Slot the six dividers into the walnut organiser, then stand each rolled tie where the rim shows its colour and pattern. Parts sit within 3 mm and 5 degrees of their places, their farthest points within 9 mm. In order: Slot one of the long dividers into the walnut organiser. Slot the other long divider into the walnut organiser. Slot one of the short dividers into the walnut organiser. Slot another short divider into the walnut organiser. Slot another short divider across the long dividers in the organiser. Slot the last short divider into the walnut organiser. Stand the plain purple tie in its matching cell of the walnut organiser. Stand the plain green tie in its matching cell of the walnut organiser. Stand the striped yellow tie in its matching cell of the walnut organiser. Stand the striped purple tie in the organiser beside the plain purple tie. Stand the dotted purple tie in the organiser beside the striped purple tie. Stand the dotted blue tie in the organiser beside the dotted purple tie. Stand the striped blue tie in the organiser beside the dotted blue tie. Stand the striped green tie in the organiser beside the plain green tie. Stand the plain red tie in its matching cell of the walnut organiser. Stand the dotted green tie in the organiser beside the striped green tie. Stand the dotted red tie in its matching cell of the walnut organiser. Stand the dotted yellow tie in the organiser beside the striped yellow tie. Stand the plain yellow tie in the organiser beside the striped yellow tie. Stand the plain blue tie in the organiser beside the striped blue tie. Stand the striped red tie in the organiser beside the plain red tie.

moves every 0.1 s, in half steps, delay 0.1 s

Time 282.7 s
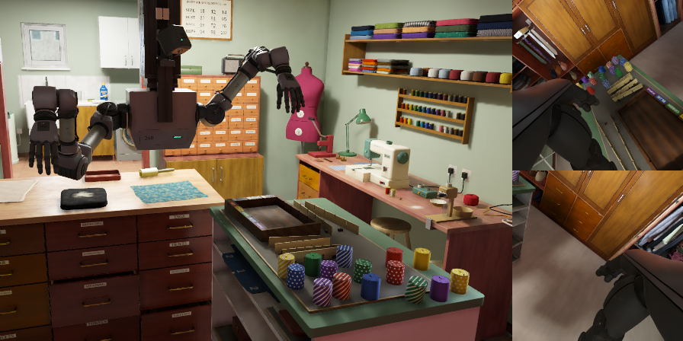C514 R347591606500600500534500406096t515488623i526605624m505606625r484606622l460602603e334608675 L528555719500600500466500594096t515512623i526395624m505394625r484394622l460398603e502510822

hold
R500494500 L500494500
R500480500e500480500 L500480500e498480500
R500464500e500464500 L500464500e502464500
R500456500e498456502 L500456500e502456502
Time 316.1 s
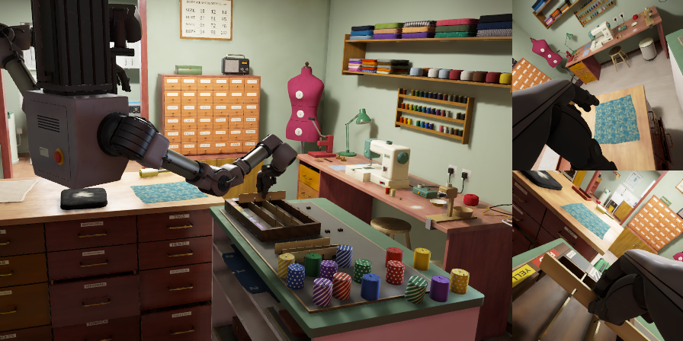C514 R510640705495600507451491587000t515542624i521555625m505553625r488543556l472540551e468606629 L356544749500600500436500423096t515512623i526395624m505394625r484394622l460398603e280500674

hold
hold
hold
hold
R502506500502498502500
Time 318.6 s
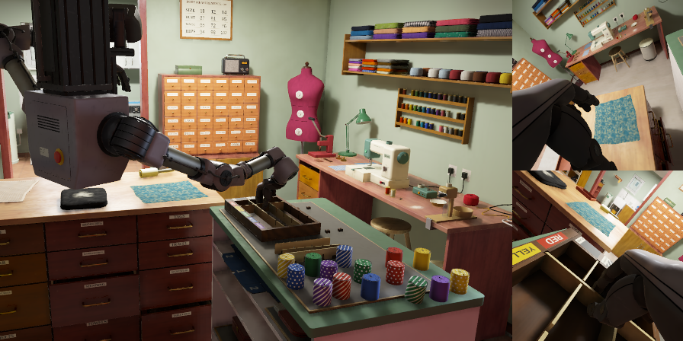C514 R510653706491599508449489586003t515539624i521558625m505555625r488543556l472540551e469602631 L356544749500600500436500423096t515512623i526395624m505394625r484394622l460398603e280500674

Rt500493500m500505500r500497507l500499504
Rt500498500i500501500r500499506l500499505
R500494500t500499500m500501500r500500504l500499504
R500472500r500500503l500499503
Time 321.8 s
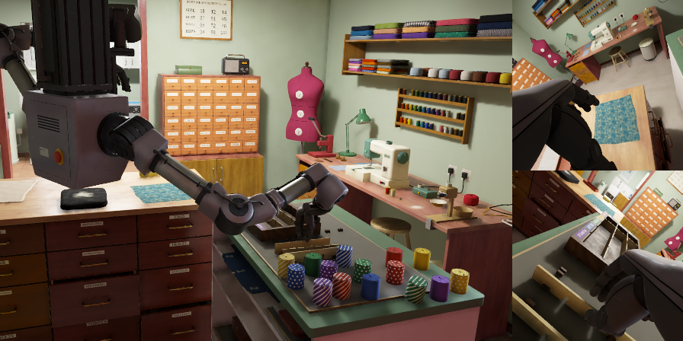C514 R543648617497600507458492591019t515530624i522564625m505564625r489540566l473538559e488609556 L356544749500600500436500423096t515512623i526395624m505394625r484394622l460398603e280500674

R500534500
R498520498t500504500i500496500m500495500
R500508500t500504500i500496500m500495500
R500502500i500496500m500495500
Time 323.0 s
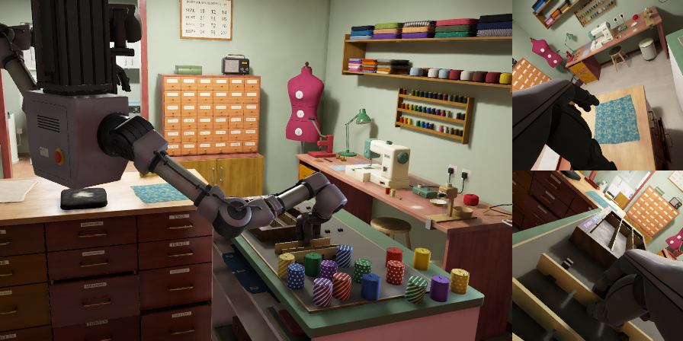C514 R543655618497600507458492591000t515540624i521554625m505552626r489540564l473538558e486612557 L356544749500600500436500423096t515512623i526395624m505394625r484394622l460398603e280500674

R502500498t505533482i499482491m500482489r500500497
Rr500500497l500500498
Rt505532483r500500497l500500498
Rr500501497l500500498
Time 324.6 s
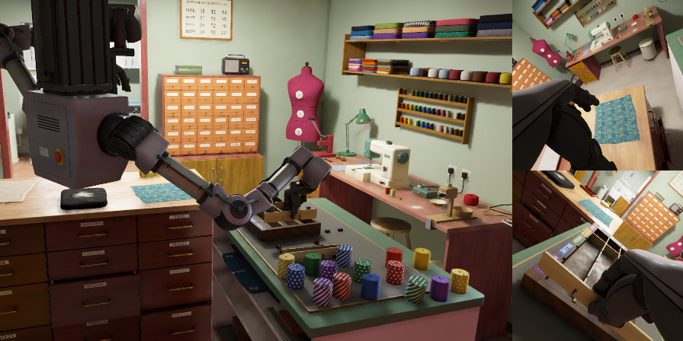C514 R534638643496600507456492589000t515541623i521554625m505552625r488542556l472540551e486615576 L356544749500600500436500423096t515512623i526395624m505394625r484394622l460398603e280499674

R465500603502496502500
R464500601
R466500601500496500500
R463500603
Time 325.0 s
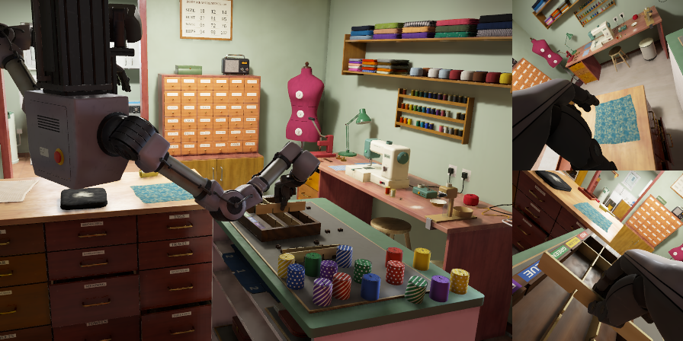C514 R526638668495600508453490588000t515541623i521554625m505552625r488542556l472540551e481617597 L356544749500600500436500423096t515512623i526395624m505394625r484394622l460398603e280499674

R464498601502496500500
R467506589
R478516568500498498500
R485516541
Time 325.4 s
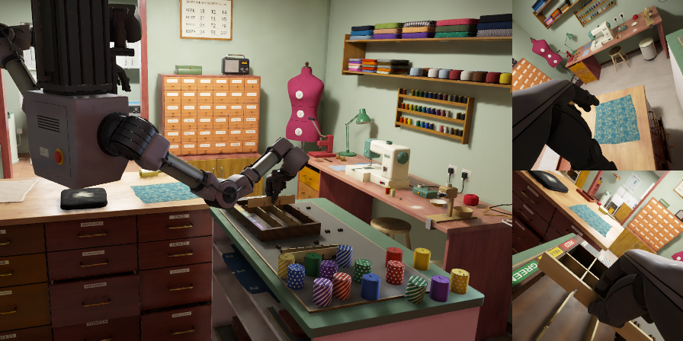C514 R518639687494599508451490587000t515541623i521554625m505552625r488542556l472540551e474612615 L356544749500600500436500423096t515512623i526395624m505394625r484394622l460398603e280500674

R494508519
hold
hold
R500500500
R500504500502500500500
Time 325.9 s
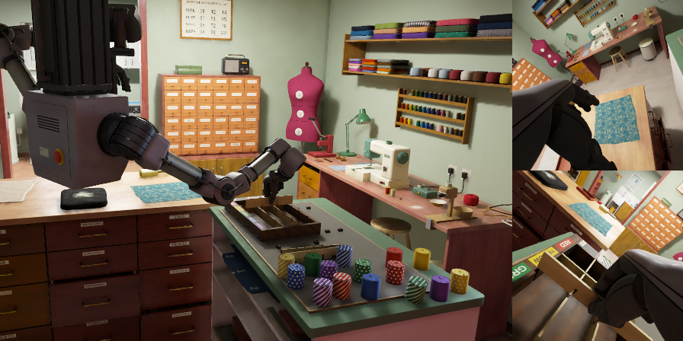C514 R517641691495600508451491587000t515541623i521554625m505552625r488542556l472540551e472611620 L356544749500600500436500423096t515512623i526395624m505394625r484394622l460398603e280500674

R498510500
R498516500
R498516502
R500516502
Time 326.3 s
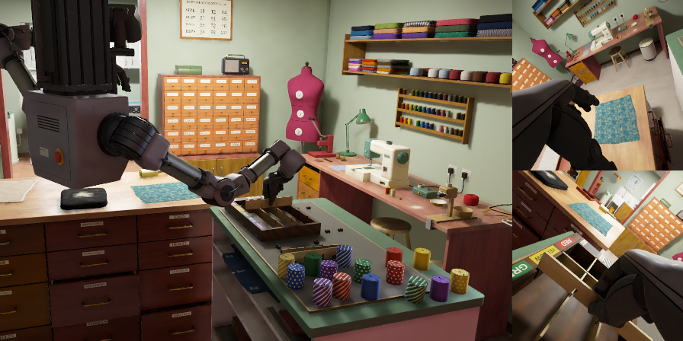C514 R517643691495599509451490586000t515541623i521554625m505552625r488542556l472540551e472612619 L356544749500600500436500423096t515512623i526395624m505394625r484394622l460398603e280500674

R500516500
R500512500
R500508500
hold
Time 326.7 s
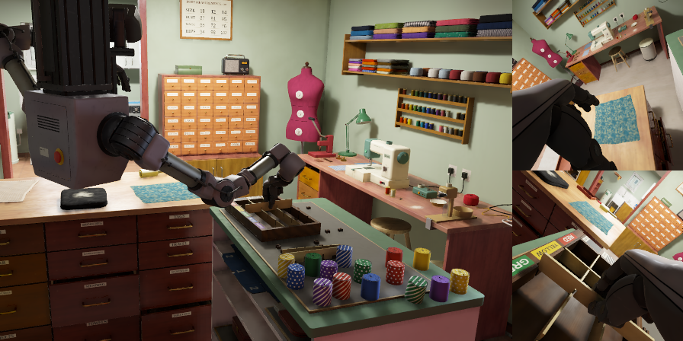C514 R517646691495599509451490586000t515541623i521554625m505552625r488542556l472540551e472612619 L356544749500600500436500423096t515512623i526395624m505394625r484394622l460398603e280500674

hold
hold
R500516500500500502500
R500530500500500504500
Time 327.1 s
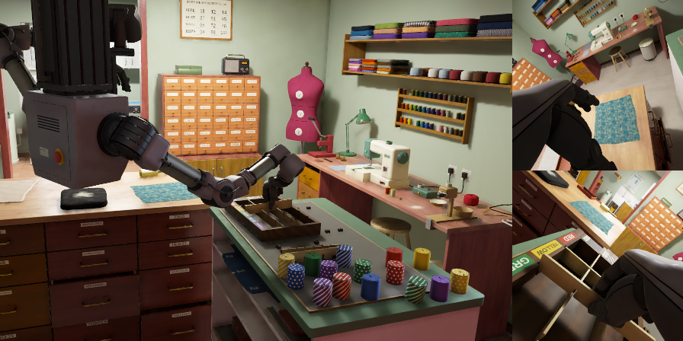C514 R517646691495599509451490586000t515541623i521554625m505552625r488542556l472540551e471613619 L356544749500600500436500423096t515512623i526395624m505394625r484394622l460398603e280500674

R500536500498500504500
R500530500498500504500t503525489i499486494m500486493r500501500l500501500
R500520500t501509497i500495498m500495498r500501500
Rt500499500i500501500m500500499r500499500l500499500
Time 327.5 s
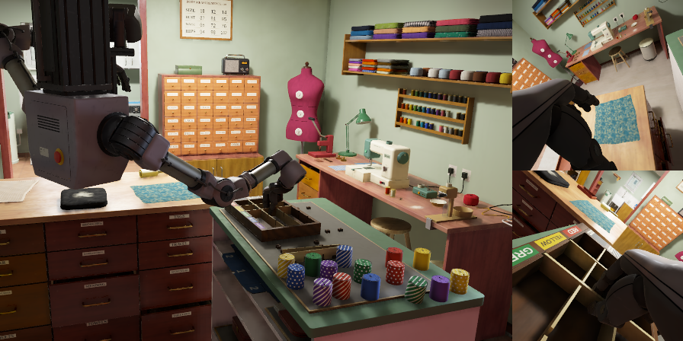C514 R517653691492599509451489586000t515540624i521554625m505552625r488543556l472540551e472612619 L356544749500600500436500423096t515512623i526395624m505394625r484394622l460398603e280500674

Rm500501500r500499500l500499500
Ri500501500
R500504500t500500499m500501500
Rt500498500i500503500m500503500
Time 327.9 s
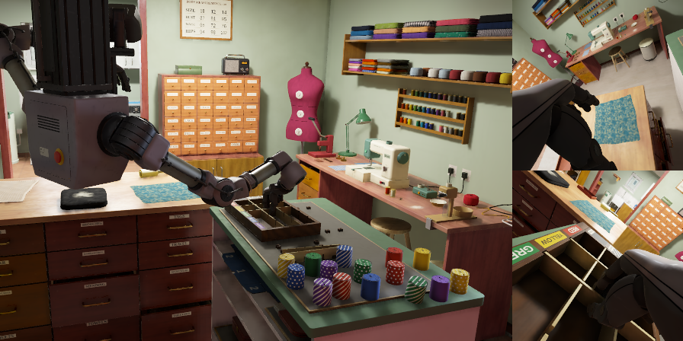C514 R517653691492599509451489586001t515539624i521556625m505554626r488542556l472539551e472612619 L356544749500600500436500423096t515512623i526395624m505394625r484394622l460398603e280500674

Rt500493500i501507500m500509499r500499503l500499502
Rt500490501i501508500m500509500r500499505l500499504
Rt500494500i500505500m500506500r500499507l500499505
Rt500498500i500501500r500499506l500499505
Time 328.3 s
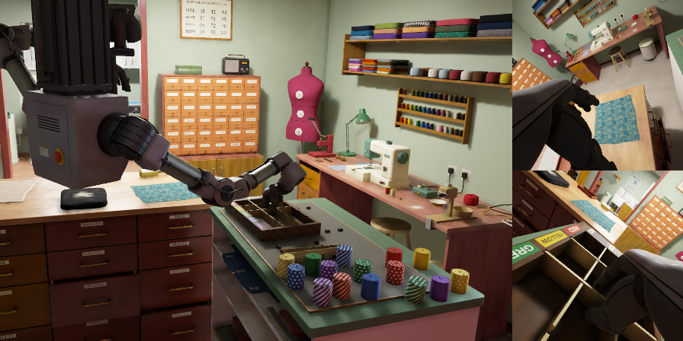C514 R517653691492599508451489586016t515531624i522563625m505562625r488541560l473538554e472612619 L356544749500600500436500423096t515512623i526395624m505394625r484394622l460398603e280500674

Rr500499505l500499504
Rl500500503
Rl500500502
R500498500
hold
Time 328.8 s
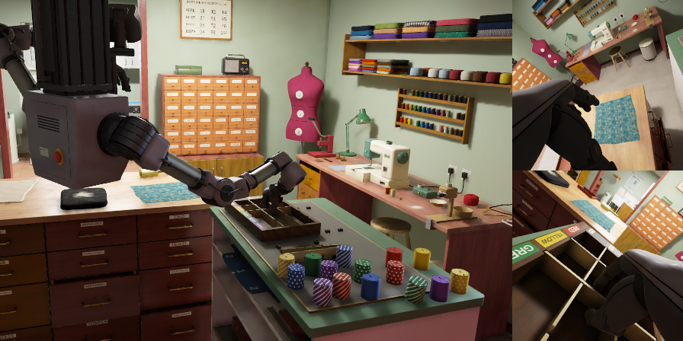C514 R517653691492599508451489586017t515531624i522563625m505563625r489540565l473538559e472612619 L356544749500600500436500423096t515512623i526395624m505394625r484394622l460398603e280500674

hold
hold
R500474500t500499500
R502446498t500504499i500498499m500498499
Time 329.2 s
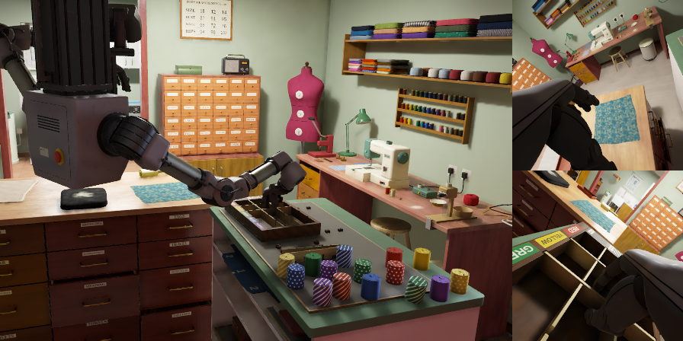C514 R517653691492599508451489586017t515531624i522563625m505563625r489540566l473537559e472612619 L356544749500600500436500423096t515512623i526395624m505394625r484394622l460398603e280500674

R508428479496502498500t500500501i500499500m500499500
R514428455492504497500t500502500m500499500
R524452426492504497500t501508498i500496499m500496499r500501498l500500498
R532480407492504497500t500501500i500500501m500499500r500500501l500500501
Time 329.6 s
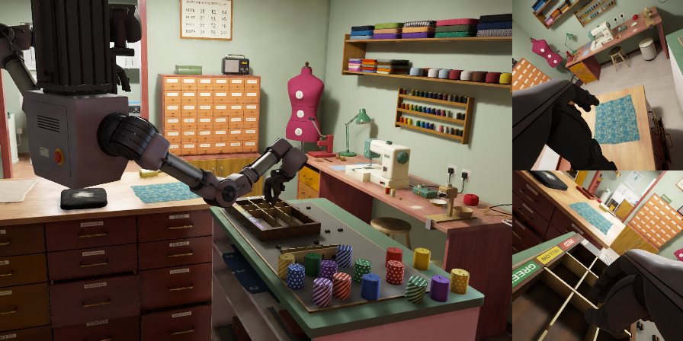C514 R519638685495600505453493588015t515532624i522562625m505562625r489540566l473537559e474612617 L356544749500600500436500423096t515512623i526395624m505394625r484394622l460398603e280500674

R534500397490504497500t500503500i500499500m500499500r500500501l500501500
R533500395490504497500t499496502i500502501m500502501l500500501
R534502397490506497500t500497501
R534502397488506495500
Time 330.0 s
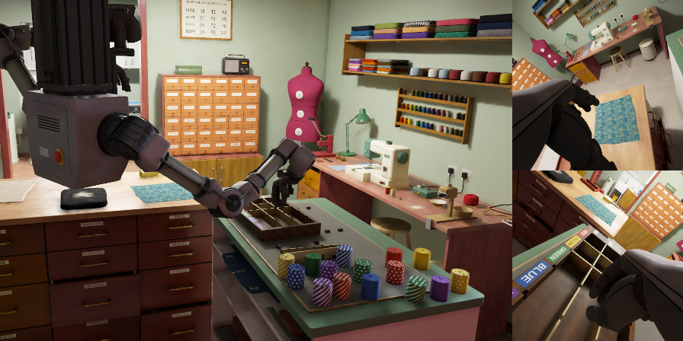C514 R526637664497600499455500589012t515534624i522561625m505561625r489540566l473538559e479616603 L356544749500600500436500423096t515512623i526395624m505394625r484394622l460398603e280500674

R534500399488504495500t500499500
R534500399490504497500
R534500397490506497500
R534500397490506495500
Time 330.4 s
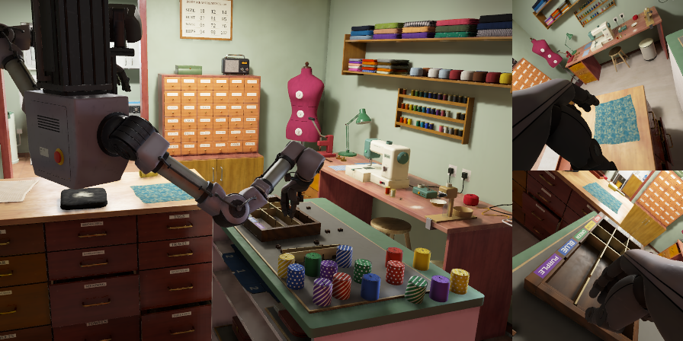C514 R533638642501600491459508591014t515532625i522561626m505561625r489540566l473538560e484616585 L356544749500600500436500423096t515512623i526395624m505394625r484394622l460398603e280500674

R534500397490504495500
R535502397490504495500
R536502399490504497500
R532504403492504497500
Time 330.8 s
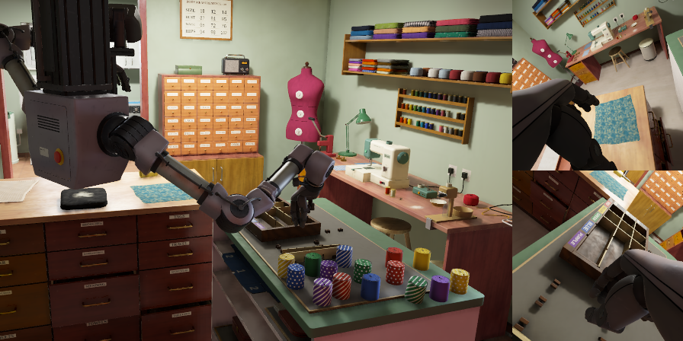C514 R541638620504599484462517591014t515532625i522561626m505561625r489540566l473538560e487612566 L356544749500600500436500423096t515512623i526395624m505394625r484394622l460398603e280500674

R524516422492504497500
R516528449
R508524477
hold
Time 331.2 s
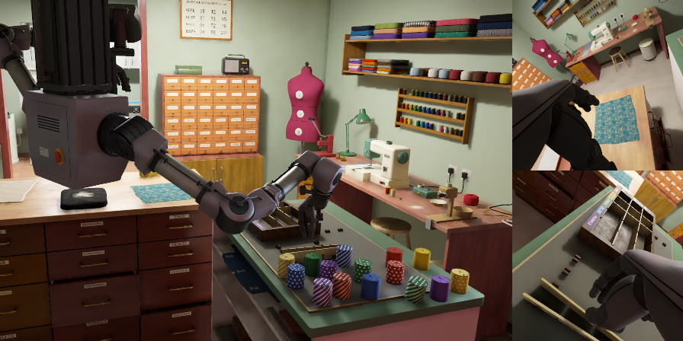C514 R545641606505598479465521591014t515532625i522561626m505561625r489540566l473538560e488607554 L356544749500600500436500423096t515512623i526395624m505394625r484394622l460398603e280500674

hold
hold
hold
R500524500498500498500
R500548500t500502500i500498500m500498500
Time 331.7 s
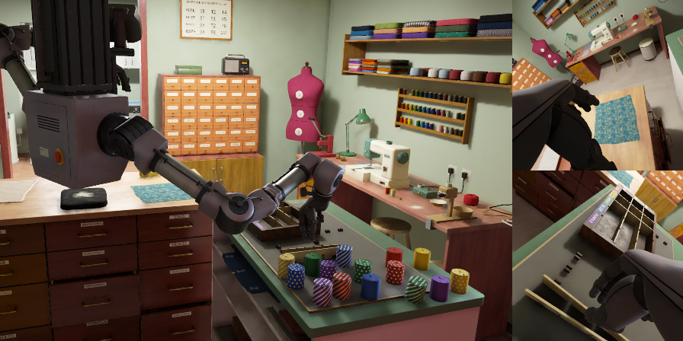C514 R546642605505598479465521591014t515532625i522561626m505561625r489540566l473538560e488607553 L356544749500600500436500423096t515512623i526395624m505394625r484394622l460398603e280500674

R498556500t500506500i499494500m500495500
R502546500m500495500
R502528500t500505500i499494500m500495500
R500512500t500505500i499494500m500495500
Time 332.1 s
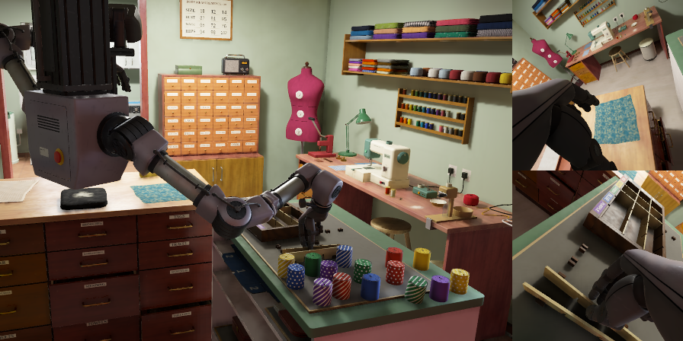C514 R546652605506597478465522591005t515537625i521557626m505557625r489540566l473538560e486611555 L356544749500600500436500423096t515512623i526395624m505394625r484394622l460398603e280500674

Rt500502500i500496500m500495500
Rt501507498i500495498m500497499
Rt502521491i499489495m500493495r500500497l500500498
Rt504534483i499484492m500488492
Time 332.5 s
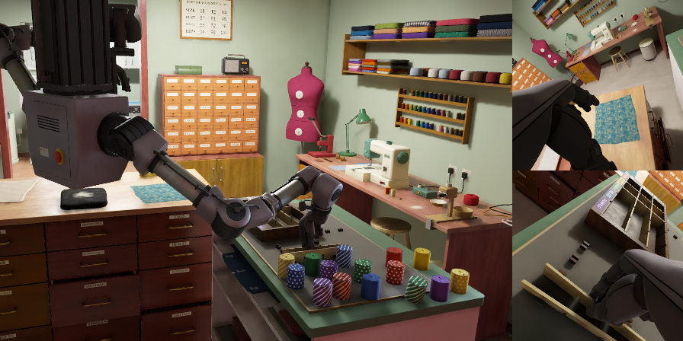C514 R546653605506597478465522591001t515537625i521554626m505553626r489540566l473538560e485612555 L356544749500600500436500423096t515512623i526395624m505394625r484394622l460398603e280500674

Rt505535481i498481491m500485491r500500497l500500497
Ri498479490m500483490r500500497
Rr500500497l500500498
Rr500500497l500500498
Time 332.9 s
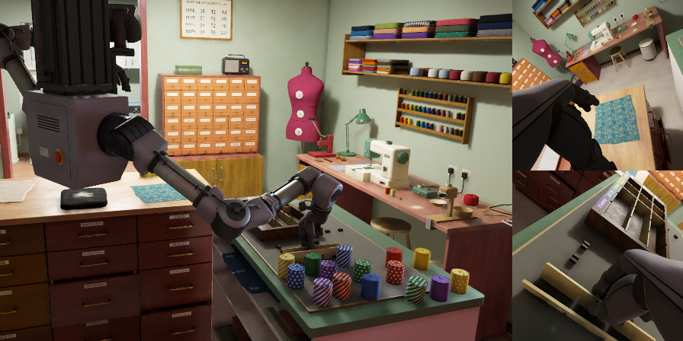C514 R546653605506597478465523591000t514541624i521554626m505553625r489540563l473538557e485612555 L356544749500600500436500423096t515512623i526395624m505394625r484394622l460398603e280500674

R500496500r500500497l500500498
R500474500
R500448502r500501497l500501498
R499422508502500502500
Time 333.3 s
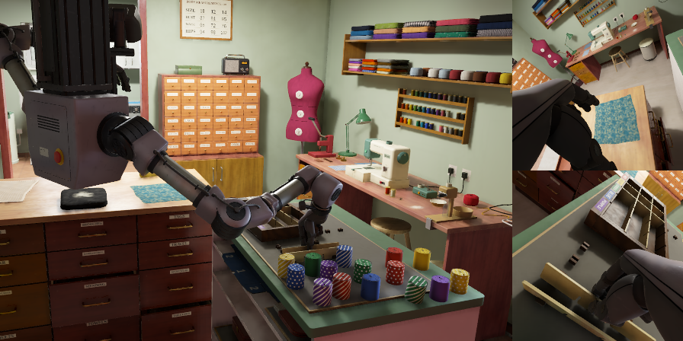C514 R545651605506597478465522591000t514541624i521554626m505553625r489540559l473538554e486611555 L356544749500600500436500423096t515512623i526395624m505394625r484394622l460398603e280500674

R494410521504500502500
R484430550506498503500r500501499l500501498
R472462579510494505500
R466488595512494505500
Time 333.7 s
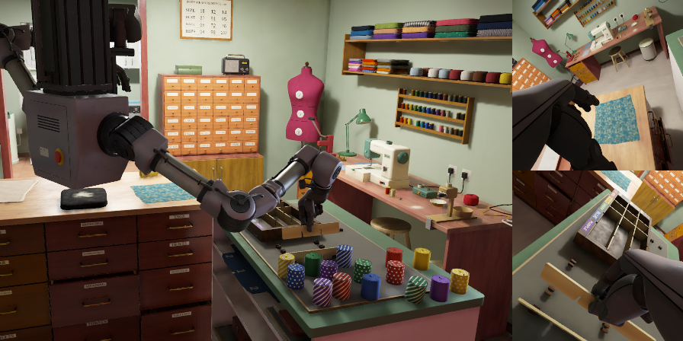C514 R545636608506598480465521591000t514541624i521554626m505553625r488541557l473538553e489607556 L356544749500600500436500423096t515512623i526395624m505394625r484394622l460398603e280500674

R466496597512494505500t506533482r500501499l500501499
R466500599512494505500
R464500601512494505500
R464500597512494505500
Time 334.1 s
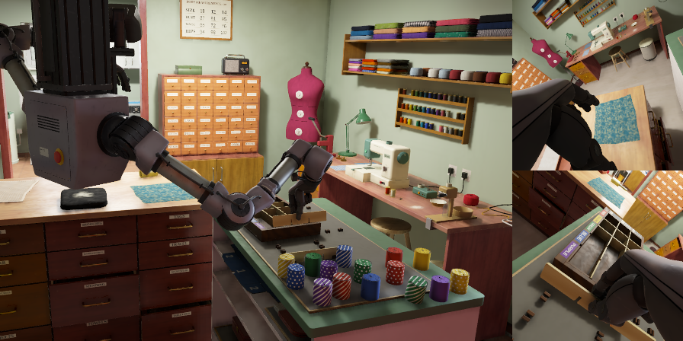C514 R538634628503599489460511591000t514541624i521554626m505553625r488542556l472540551e488613572 L356544749500600500436500423096t515512623i526395624m505394625r484394622l460398603e280500674

R466500597514494505500
R466500601514494505500
R466500599512494505500
R464500599512494505500
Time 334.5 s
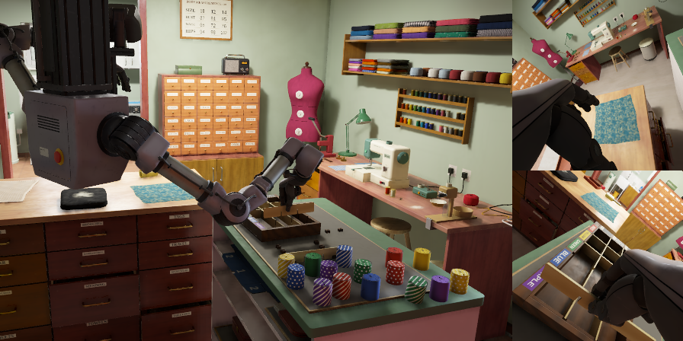C514 R529634652499600499455500589000t514541624i521554626m505553625r488543555l472540551e484616589 L356544749500600500436500423096t515512623i526395624m505394625r484394622l460398603e280500674

R466502595512494505500
R472510579510496503500
R480516554508496501500
R490514529
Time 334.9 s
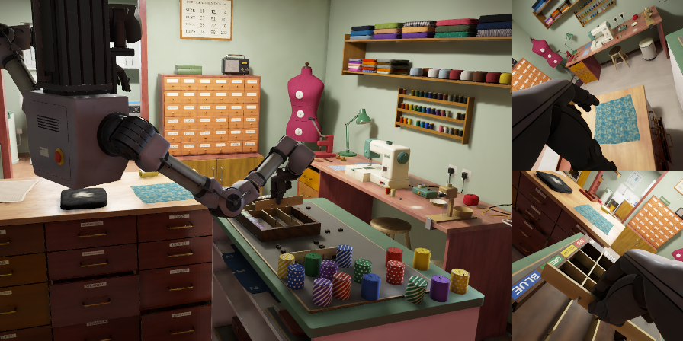C514 R522634671495600507452491587000t514541624i521554626m505553625r488543555l472540551e479616604 L356544749500600500436500423096t515512623i526395624m505394625r484394622l460398603e280500674

hold
hold
R500502498
R500502500500502500500
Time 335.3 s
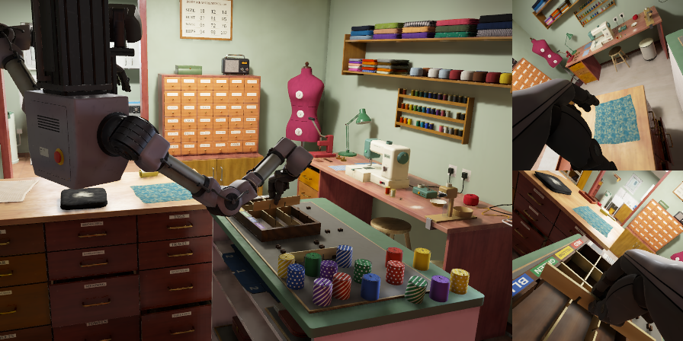C514 R521636675495599509451490586000t514541624i521554626m505553625r488543555l472540551e477616606 L356544749500600500436500423096t515512623i526395624m505394625r484394622l460398603e280500674

R500510500498504500500
R498518500496508500500
R498524498494510501500
R498522498494508501500
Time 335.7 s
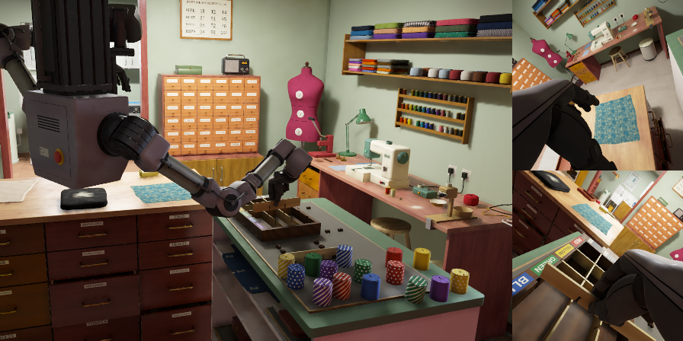C514 R521638675495600508453491588000t514541624i521554626m505553625r488543555l472540551e476617606 L356544749500600500436500423096t515512623i526395624m505394625r484394622l460398603e280500674

R498520500
R498518500
R500516500
R500514500500502500500
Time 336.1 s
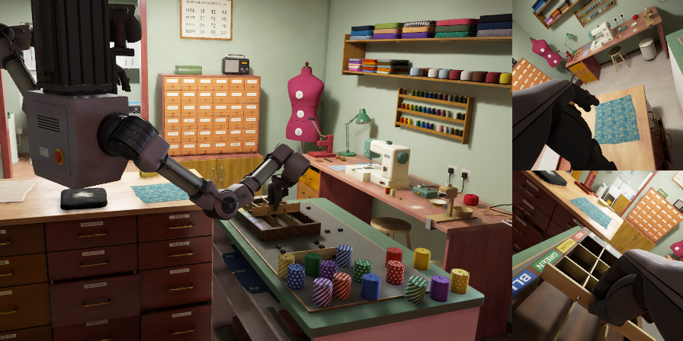C514 R521643675495600505457493590000t514541624i521554626m505553625r488543555l472540551e475619606 L356544749500600500436500423096t515512623i526395624m505394625r484394622l460398603e280500674

R500512500t507532483m500484491
hold
hold
hold
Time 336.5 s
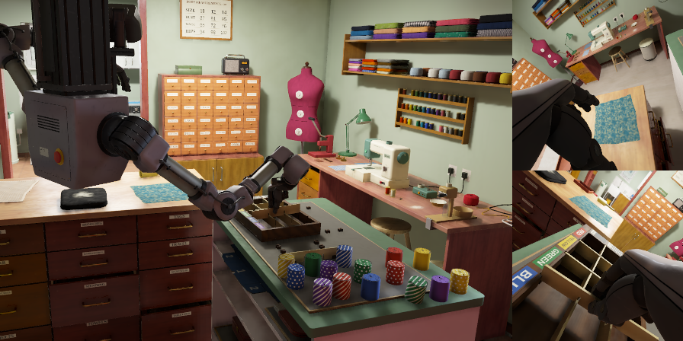C514 R521645675495600505457493590000t515541624i521554626m505553625r488543555l472540551e474619606 L356544749500600500436500423096t515512623i526395624m505394625r484394622l460398603e280500674

R500516500498500502500
R502532500498500504500
R502536500498500504500
R502530498498500504500t504525488i499483493m500488494
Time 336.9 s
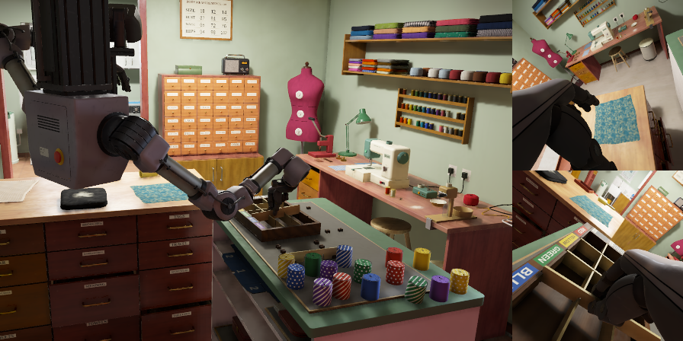C514 R521647675494600505457493590000t515541624i521554626m505553625r488543555l472540551e474619606 L356544749500600500436500423096t515512623i526395624m505394625r484394622l460398603e280500674

R500522500t501509497i500494498m500496498
Rt500499500i500501500m500501500
R500508498
Ri500501500m500501500
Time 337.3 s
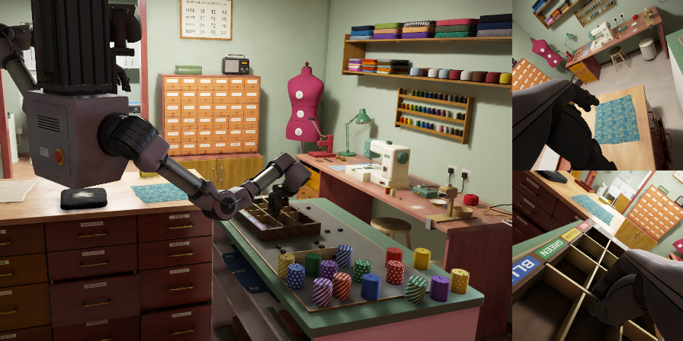C514 R521651675492600504457493590000t515540624i521554626m505554625r488543555l472540551e474619606 L356544749500600500436500423096t515512623i526395624m505394625r484394622l460398603e280500674

Rt500499500
Rt500497500i500502500m500502500
Rt500493500i501508499m500507500r500499503l500499502
Rt500492500i501510499m500510500r500499505l500499504
